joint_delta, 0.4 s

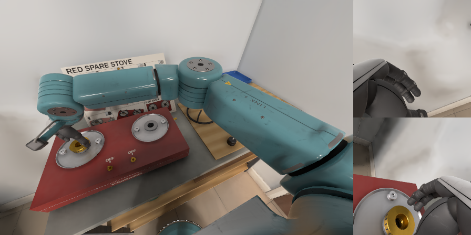R joints 105 -8 -91 76 68 -61 45, 509 190 942, 0 1 -100, 70 72 1, 65, tips 15 7 124, 24 87 126, 6 87 125. L joints 110 81 -85 92 74 -72 31, 544 522 1007, 0 0 -100, -95 -31 0, 22, tips 15 -28 124, 23 -65 125, 7 -65 125. Torso joints 221. Base. Head -23 46. Camera 179 -31 1276, 64 -27 -72, -39 -92 0

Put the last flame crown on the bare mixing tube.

R529651507695501468558501t500499500i500500500m500501500 L501500501501500499500501t500500500i500500500m500500500 B500500500 E501500
